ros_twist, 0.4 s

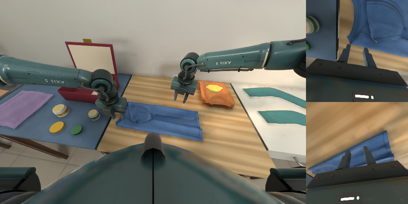R 481 -145 884, 0 -1 -100, -42 -91 1, 39. L 373 164 877, 0 0 -100, -16 -99 0, 39. Base. Head 0 49. Camera 107 0 1288, 66 0 -75, 0 -100 0

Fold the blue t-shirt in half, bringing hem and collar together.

right_twist: {linear: {x: 0.000, y: -0.001, z: 0.001}, angular: {x: 0.00, y: 0.00, z: 0.00}}
right_gripper: {position: 0.039}
left_twist: {linear: {x: 0.039, y: -0.078, z: 0.002}, angular: {x: -0.01, y: 0.00, z: -0.17}}
left_gripper: {position: 0.039}
cmd_vel: {linear: {x: -0.012, y: 0.005}, angular: {z: 0.181}}
head: {pan: 0.00, tilt: 0.00}
